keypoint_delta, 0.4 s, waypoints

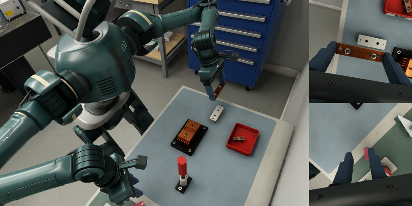R -129 583 226, 28 96 10, 37 -1 -93, 28. L 167 593 591, 25 95 -19, -58 -1 -82, 85. Base. Camera 704, -10 73 68, 99 13 0

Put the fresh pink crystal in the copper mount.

R478552485495501503498502504 L500500500522499532477499469
